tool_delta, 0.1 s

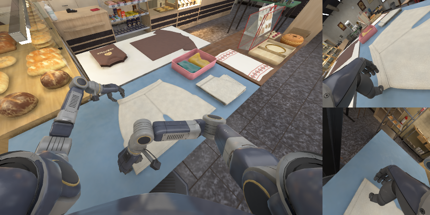R -122 560 76, 9 99 7, -79 11 -61, 40, tips 15 19 124, 21 74 126, 4 75 125, -13 75 122, -27 77 109. L -287 559 478, 12 99 9, -79 15 -60, 40, tips 15 -19 124, 21 -74 126, 4 -74 125, -13 -75 122, -27 -77 110. Base. Head 0 54. Camera 613, 0 81 58, 100 0 0

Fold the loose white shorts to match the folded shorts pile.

R500500503500500500499t500500500i500501500m500500500r500500500l500500500 L500501504500500500499t500499500m500500500r500500500l500500500
